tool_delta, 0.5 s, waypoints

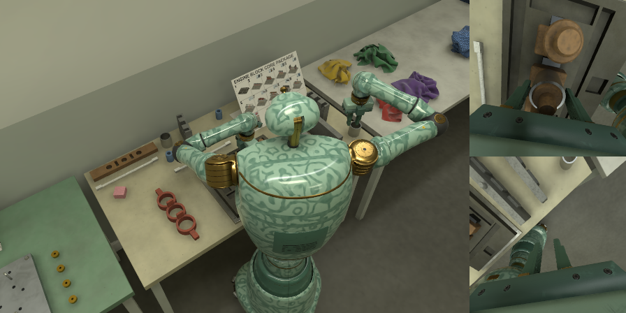R 451 1112 1132, -1 100 0, 100 1 9, 24. L 3 1291 1120, 0 100 -1, 57 0 -82, 66. Base. Camera 2221, -3 76 65, 100 4 0

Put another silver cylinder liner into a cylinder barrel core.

R500500500 L499497465500500499500
